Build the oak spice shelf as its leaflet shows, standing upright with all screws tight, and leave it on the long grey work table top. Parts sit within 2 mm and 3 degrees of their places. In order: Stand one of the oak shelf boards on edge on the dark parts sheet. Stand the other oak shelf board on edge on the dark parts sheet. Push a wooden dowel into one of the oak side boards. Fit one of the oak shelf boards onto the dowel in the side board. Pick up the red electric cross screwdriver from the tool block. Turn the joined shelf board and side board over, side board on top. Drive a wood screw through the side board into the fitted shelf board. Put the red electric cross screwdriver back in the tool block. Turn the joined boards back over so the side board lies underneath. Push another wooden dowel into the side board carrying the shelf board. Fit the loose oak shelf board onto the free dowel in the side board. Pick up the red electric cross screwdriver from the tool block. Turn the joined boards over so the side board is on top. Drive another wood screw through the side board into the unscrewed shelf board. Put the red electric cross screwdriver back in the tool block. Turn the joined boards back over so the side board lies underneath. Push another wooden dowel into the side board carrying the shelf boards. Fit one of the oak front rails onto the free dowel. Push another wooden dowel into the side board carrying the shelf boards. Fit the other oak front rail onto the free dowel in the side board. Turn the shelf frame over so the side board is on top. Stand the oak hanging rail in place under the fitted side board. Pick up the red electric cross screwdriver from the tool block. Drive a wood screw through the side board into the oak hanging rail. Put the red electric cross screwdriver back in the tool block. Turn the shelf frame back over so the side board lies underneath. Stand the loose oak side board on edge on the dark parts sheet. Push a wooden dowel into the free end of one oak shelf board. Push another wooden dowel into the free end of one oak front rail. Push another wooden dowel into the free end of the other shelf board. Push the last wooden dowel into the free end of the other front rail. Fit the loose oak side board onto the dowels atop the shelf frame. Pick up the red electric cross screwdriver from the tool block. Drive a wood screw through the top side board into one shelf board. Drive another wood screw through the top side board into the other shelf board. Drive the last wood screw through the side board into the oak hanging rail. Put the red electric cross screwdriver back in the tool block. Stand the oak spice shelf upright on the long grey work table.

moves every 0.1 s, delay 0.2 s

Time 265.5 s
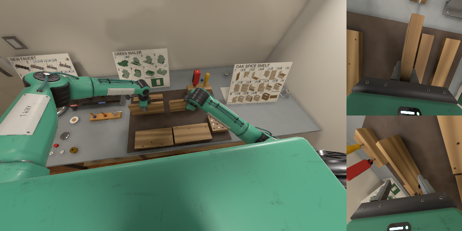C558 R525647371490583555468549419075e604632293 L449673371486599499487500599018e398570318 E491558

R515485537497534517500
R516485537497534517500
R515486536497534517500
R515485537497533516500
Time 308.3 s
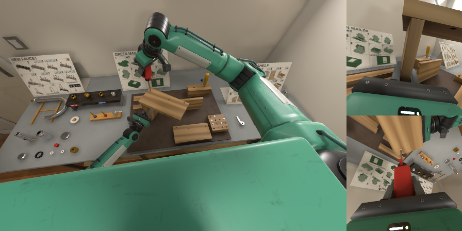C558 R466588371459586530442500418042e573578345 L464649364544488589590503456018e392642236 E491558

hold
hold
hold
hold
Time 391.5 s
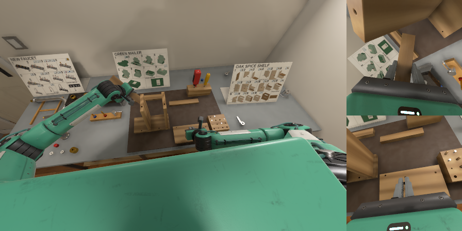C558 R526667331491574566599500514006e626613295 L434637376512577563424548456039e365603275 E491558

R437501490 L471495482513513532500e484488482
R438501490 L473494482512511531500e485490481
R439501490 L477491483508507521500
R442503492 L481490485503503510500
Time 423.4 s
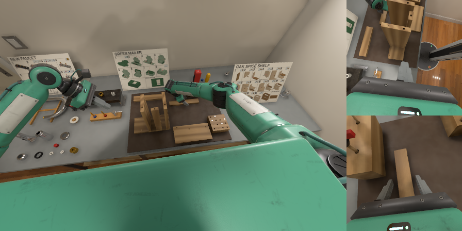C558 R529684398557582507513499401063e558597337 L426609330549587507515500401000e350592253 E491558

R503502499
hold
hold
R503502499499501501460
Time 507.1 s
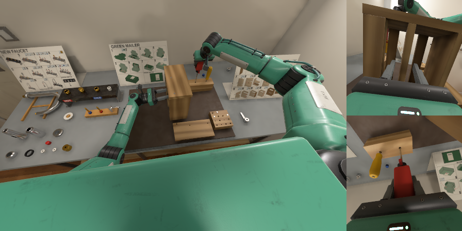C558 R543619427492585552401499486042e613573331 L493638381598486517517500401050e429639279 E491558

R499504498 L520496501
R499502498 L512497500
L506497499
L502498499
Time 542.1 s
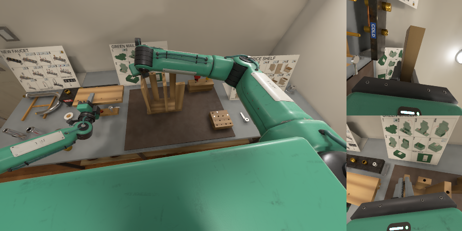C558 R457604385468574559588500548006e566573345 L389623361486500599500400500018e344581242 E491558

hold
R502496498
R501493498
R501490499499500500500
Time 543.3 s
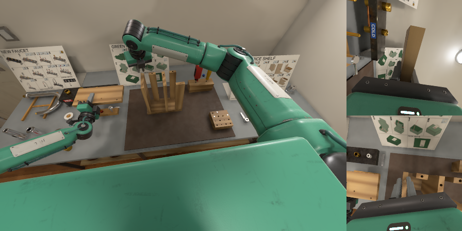C558 R457600385485594530592502540014e555565346 L389623361486500599500400501018e344581242 E491558

R503506496486504494500
R502509497494502498500
R503510499
R502510499
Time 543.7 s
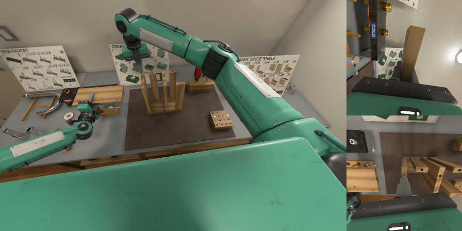C558 R458602383500600498595500532000e541563344 L389623361486501599500400501018e345581241 E491558

R502513499
R502514499500500499500
R502516499
R502517499
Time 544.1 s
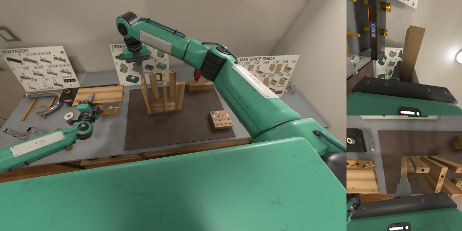C558 R458604384500600497595501532000e540564345 L389623361486500599500400500018e344581242 E491558

R502517499
R502518499
R502519499
R503520499
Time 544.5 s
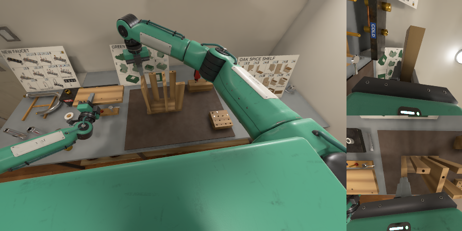C558 R457605384500600497595501532000e540565345 L389623361486500599500400500018e344581243 E491558

R503520500
hold
R502519500
hold
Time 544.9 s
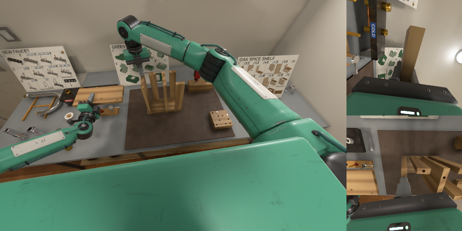C558 R457606384500600497595501532000e540565345 L389623362486500599500400500018e344581243 E491558

hold
hold
hold
hold
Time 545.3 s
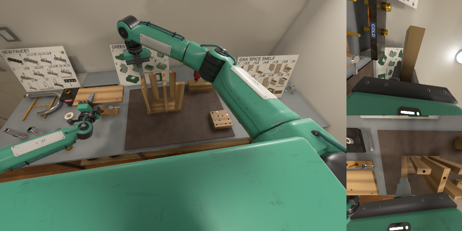C558 R457606384500600497595501532000e539566345 L389623362486500599500400500018e344581243 E491558

hold
hold
hold
hold
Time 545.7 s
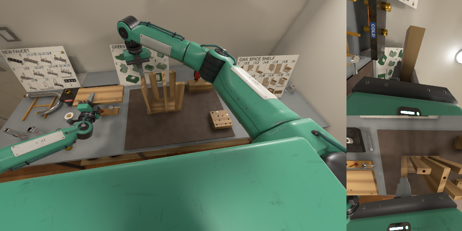C558 R457606384500600497595501532000e539566345 L389622362486500599500400500018e344581243 E491558

hold
hold
hold
hold
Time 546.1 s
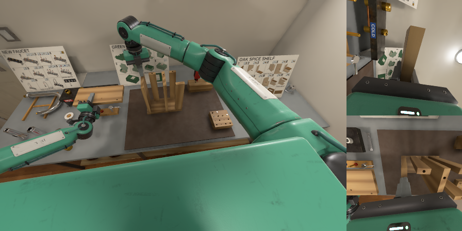C558 R457606384500600497595501532000e539566345 L389622362486500599500400500018e344581243 E491558

R502512500
R502506499
R502497499
R505487499
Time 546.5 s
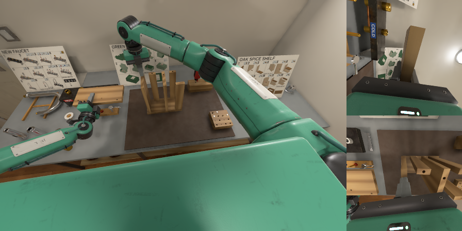C558 R457606384501600497595500532000e539565345 L389623362486500599500400500018e344581243 E491558

R513480500
R526481501501500500520
R543489504
R555496507502500501500e549502506
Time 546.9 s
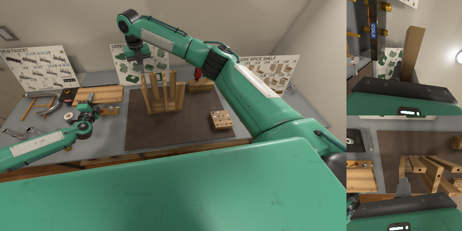C558 R461601384501600497595500532000e542563344 L389622361486500599500400500018e345581241 E491558

R562500509505501501500
R563500508507502501500
R561501502508502501500
R559502494509502502500
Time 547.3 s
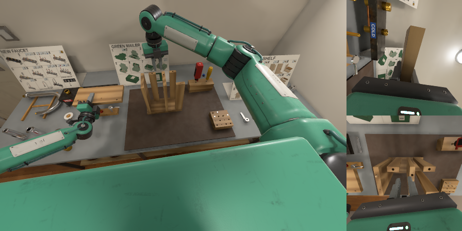C558 R484599387500600502595499531020e563564347 L389622361486501599500400501018e344581241 E491558

R557504484509502502500
R555506477509502502500
R555506473508502502500
R555507472508503502500
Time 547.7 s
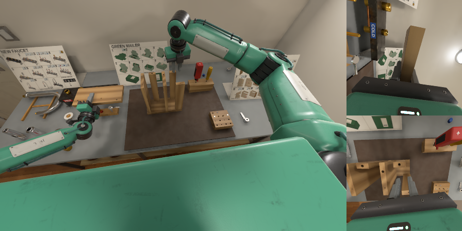C558 R508601384497599516596498528020e590568342 L389622361486500599500400500018e344581241 E491558

R555507471508503502500
R554506471509502502500e557500461
R554506471509502501500e557495456
R554507471509502501500e555495450
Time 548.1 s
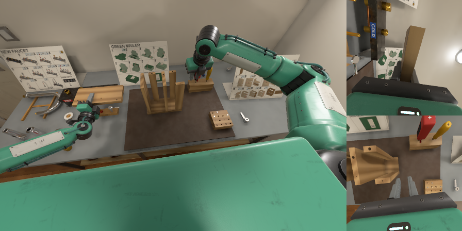C558 R531604373495596529597498524020e616571330 L389622361486500599500400500018e344581241 E491558

R554506471508502502500
R553507471508502502500
R550511472509502502500
R546516474509502502500
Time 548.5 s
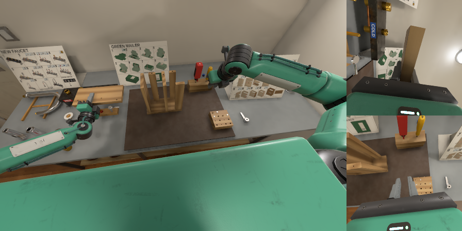C558 R554607361494591542598497521020e640569308 L389622361486500599500400500018e344581242 E491558

R538524477509502502500
R529533480509502503500
R519543483509502503500
R513551486509502503500
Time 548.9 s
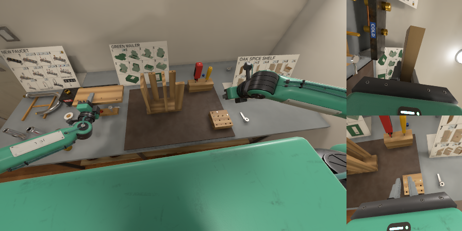C558 R571615351492584554598498517020e656561281 L389622361486500599500400500018e343581242 E491558

R509556487508502503500
R508555488507502502500
R505543491505501501500
R502529495
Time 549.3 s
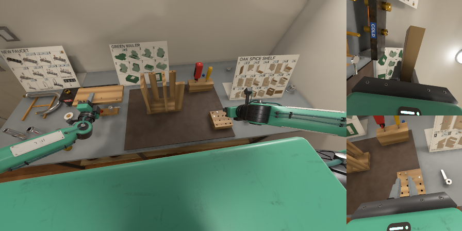C558 R577638346491576564599500514020e659560272 L389622361486501599500400501018e344581242 E491558

R501517498
R500510498
R500503499
hold
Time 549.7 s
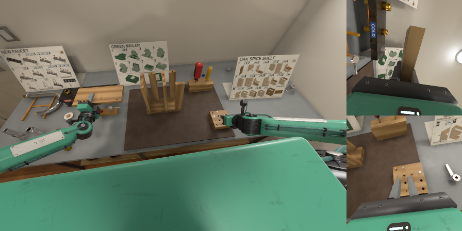C558 R578650344491574566599500514020e658566274 L389622361486500599500400501018e344581242 E491558

hold
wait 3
R499500499
hold
hold
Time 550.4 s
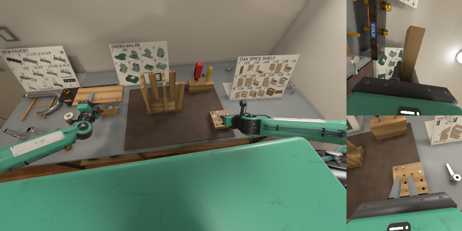C558 R578650344491574566599500514020e658566274 L389622361486500599500400501018e344581242 E491558

hold
R499501502
R499504507
R498508513
R498511517
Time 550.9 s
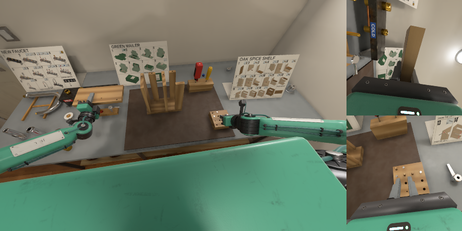C558 R577651345491574566599500514020e658567275 L389622361486500599500400500018e344581242 E491558

R498512517
R498512514e493511513
R498511508e495508510
R499511503e496507507
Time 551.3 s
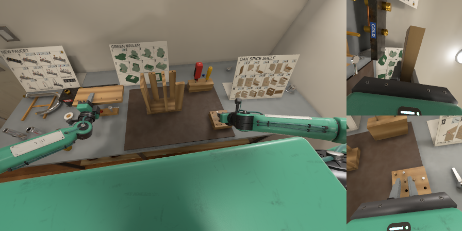C558 R576656352491574566599500514020e656572278 L389622361486501599500400501018e344581242 E491558

R500509499
R501505499
R501502499
hold
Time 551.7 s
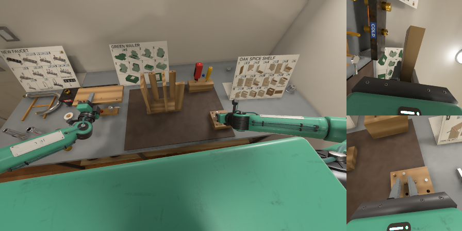C558 R576660354491574566599500514020e654575281 L389622361486500599500400501018e344581242 E491558

hold
R500499499500500500480
hold
hold
hold
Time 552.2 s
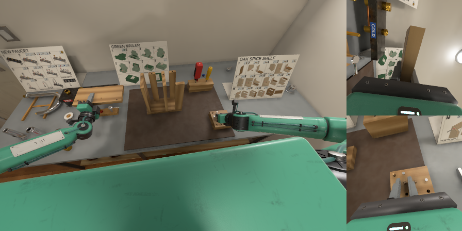C558 R576661354491574566599500514011e654575281 L389622361486500599500400501018e344581242 E491558

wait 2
R501495499
R501490499
R500483499
R500478499
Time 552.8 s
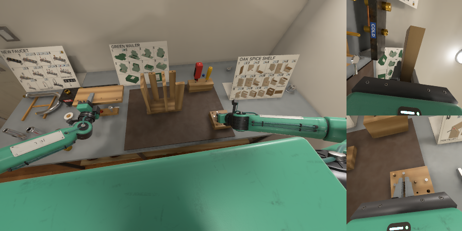C558 R576660354491574566599500514006e654575281 L389622361486500599500400501018e344581242 E491558

R500474499
R500468499500499500500
R500456499500498500500
R498446499500496500500
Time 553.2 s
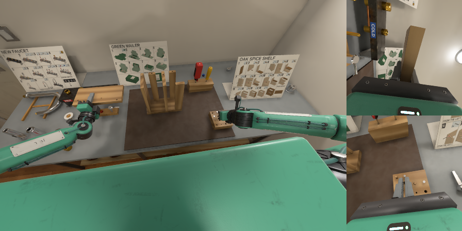C558 R576652354491574566599500514006e656570280 L389622361486500599500400500018e344581242 E491558

R491446501500496500500
R482452503500496500500
R469463506500496500500
R457471509500496500500
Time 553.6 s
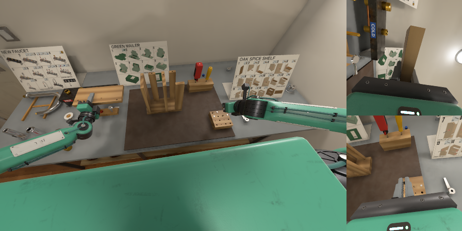C558 R574631354488575566598500518006e658562275 L389622361486500599500400500018e344581242 E491558

R448477512501496500500
R445479512501496500500e469523557
R443481511500496500500
R443481511500496500500
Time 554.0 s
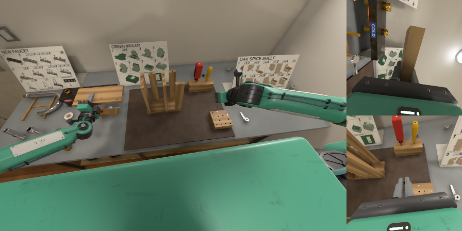C558 R557618358484575565597500524006e652569289 L389622361486501599500400501018e344581242 E491558

R443481511501496501500
R444481511501496501500
R444481511500496500500
R444480512500496500500
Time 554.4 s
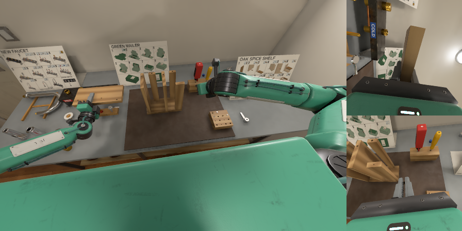C558 R533610363480574564595500530006e635576312 L389622361486501599500400501018e344581242 E491558

R443481511501496500500
R444481511501496500500
R444481511500496501500
R445481511500496501500
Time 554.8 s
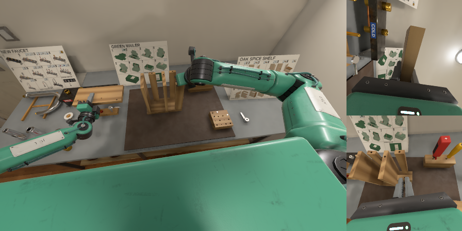C558 R508602368477574563594500535006e612578331 L389622361486501599500400501018e344581242 E491558

R447484511
R453489511
R468500514
R484510517
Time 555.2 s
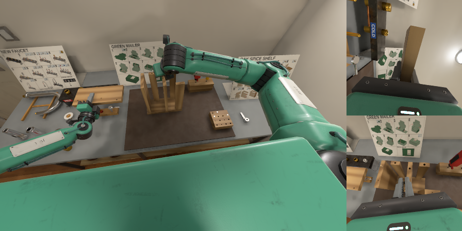C558 R484595374474575561592500540006e589575341 L389622361486500599500400501018e344581242 E491558

R496511516
R499507511
R500503505
hold
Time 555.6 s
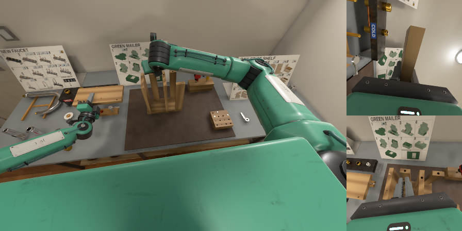C558 R474597380473574561592500540006e580575343 L389622361486501599500400501018e344581242 E491558

hold
hold
hold
hold
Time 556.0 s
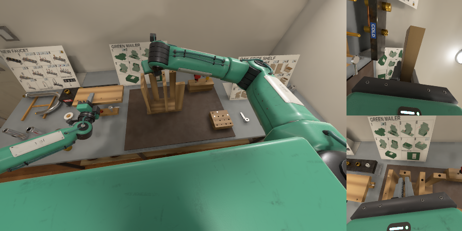C558 R474598382473574561592500540006e580576343 L389622361486500599500400500018e344581242 E491558

R502498499
R503498499
hold
hold
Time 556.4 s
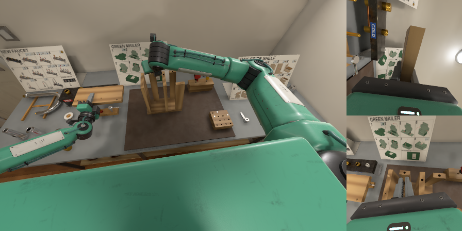C558 R474598382473574561592500540006e580576343 L389622361486500599500400501018e344581241 E491558

hold
R500500502
R497500507
R495500513
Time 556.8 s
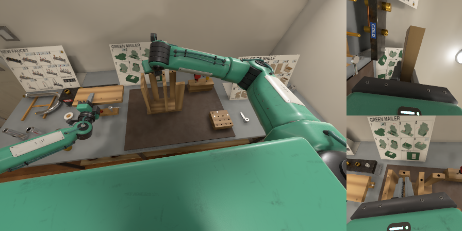C558 R474598382473574561592500540006e580575343 L389622361486500599500400500018e344581242 E491558

R493501517
R493502518
R494502515
R497503509
